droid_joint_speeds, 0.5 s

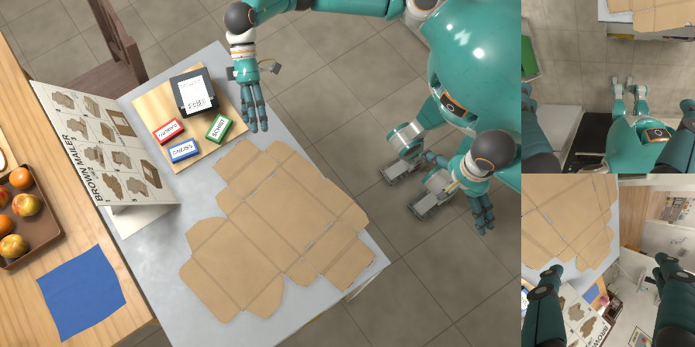R joints 104 70 -33 77 -72 77 138, 662 -185 1058, 37 70 -61, 6 64 77, 126, tips 0 -75 146, 12 74 147, -12 74 147. L joints 154 85 -85 118 -53 101 -22, 387 208 1030, 0 0 -100, 0 -100 0, 126, tips 0 101 126, 12 -101 129, -12 -101 129. Torso joints 327. Base. Camera 850 293 2018, -13 -34 -93, -84 54 -8

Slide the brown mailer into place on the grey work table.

[-0.01, -0.08, -0.04, -0.14, -0.02, -0.01, -0.10, 0.21, 0.000, 0.032, 0.000, 0.000, -0.038, 0.000, 0.000, -0.038, 0.000, -0.19, -0.46, -0.06, -0.26, -0.35, -0.26, 0.14, 0.00, 0.000, -0.007, 0.006, 0.000, 0.006, 0.005, 0.000, 0.005, 0.005, 0.000, 0.000, 0.000, 0.000]
